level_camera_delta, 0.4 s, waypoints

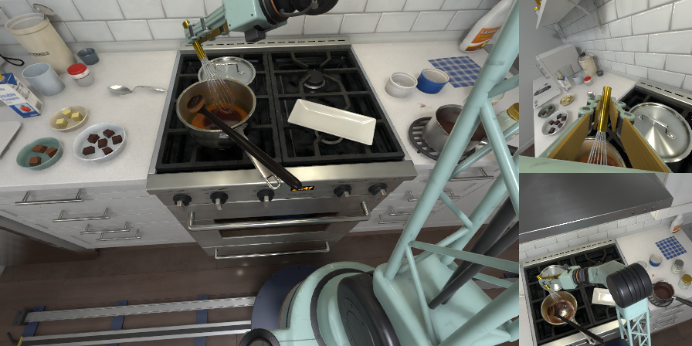R -165 305 626, -78 48 40, 60 39 70, 20. Camera 523, 0 84 53, 100 0 0

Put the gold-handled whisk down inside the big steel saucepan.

R506541475497499499481
